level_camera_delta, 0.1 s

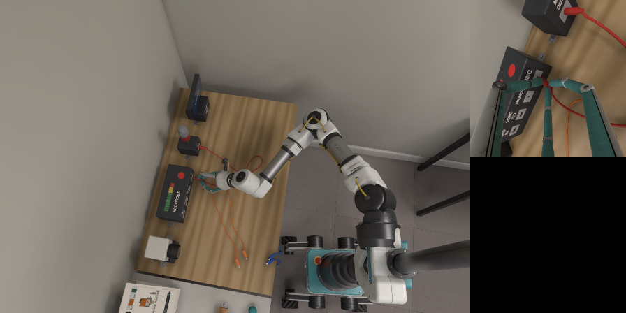R -206 1571 429, -69 69 22, 65 73 -22, 11, tips 0 -18 200, 9 4 200, -7 5 200. Camera 1619, -3 95 32, 100 4 0

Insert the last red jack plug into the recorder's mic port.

R494499501500500500489t500500500i493499498m506499498
